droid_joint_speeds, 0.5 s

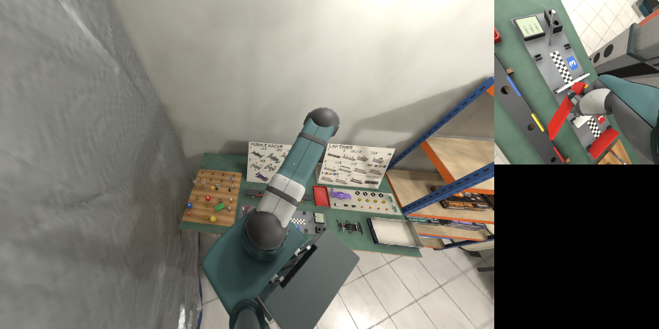R joints 73 61 129 -6 134, 161 -289 131, 52 -22 -83, -72 41 -56, 0, tips 41 67 109, 20 47 120, 4 48 120. Torso joints 910. Base. Camera -4 125 1053, 45 -38 -81, -65 -76 0

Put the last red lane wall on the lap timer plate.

[0.79, 0.16, -0.31, 0.18, 0.00, 1.00, 0.000, 0.000, 0.000, 0.000, 0.000, 0.000, 0.000, 0.000, 0.000, 0.000, 0.000, 0.000, 0.000]
